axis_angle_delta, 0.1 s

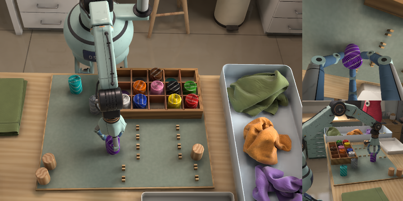R 576 60 906, 0 0 -100, 29 96 0, 46, tips 0 -32 146, 27 15 146, -27 16 146. Base. Camera 1337 86 2206, -58 8 -81, 7 100 5

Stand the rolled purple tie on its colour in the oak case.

position: -0.1 0.0 1.8; rotation: 0.00 0.00 1.00 0.5; gripper: 3.2; thumb: 0.0 1.1 -0.4; index: -1.6 -0.8 -0.6; middle: 1.5 -0.9 -0.6
base: 0.0 0.0 0.0
